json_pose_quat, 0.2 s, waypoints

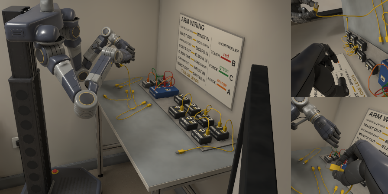R 375 53 1083, -4 54 -84, 52 73 45, 3, tips 15 33 124, 16 59 125, 6 45 63, -10 43 56, -22 42 51. L 459 239 1053, 85 0 -53, -1 100 -1, 24, tips 17 -20 106, 17 -74 107, 6 -44 74, -10 -40 66, -21 -39 60. Base. Camera 430 -1506 1637, 5 90 -43, 100 -4 3
{"right": {"position": [0.375, 0.053, 1.083], "rotation": [0.094, -0.255, -0.924, -0.269], "gripper": 0.003, "thumb": [0.015, 0.033, 0.124], "index": [0.016, 0.059, 0.125], "middle": [0.006, 0.045, 0.063], "ring": [-0.010, 0.043, 0.056], "little": [-0.022, 0.042, 0.051]}, "left": {"position": [0.459, 0.239, 1.053], "rotation": [0.485, -0.004, 0.875, -0.002], "gripper": 0.024, "thumb": [0.017, -0.020, 0.106], "index": [0.017, -0.074, 0.107], "middle": [0.006, -0.044, 0.074], "ring": [-0.010, -0.040, 0.066], "little": [-0.021, -0.039, 0.060]}, "base": [0.000, 0.000, 0.000]}

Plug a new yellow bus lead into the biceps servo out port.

{"right": {"position": [0.387, 0.018, 1.120], "rotation": [0.068, -0.222, -0.927, -0.295], "gripper": 0.000, "thumb": [0.017, 0.050, 0.118], "index": [0.019, 0.044, 0.120], "ring": [-0.011, 0.042, 0.056]}, "left": {"rotation": [0.484, -0.004, 0.875, -0.002], "index": [0.017, -0.073, 0.107], "little": [-0.021, -0.039, 0.059]}}
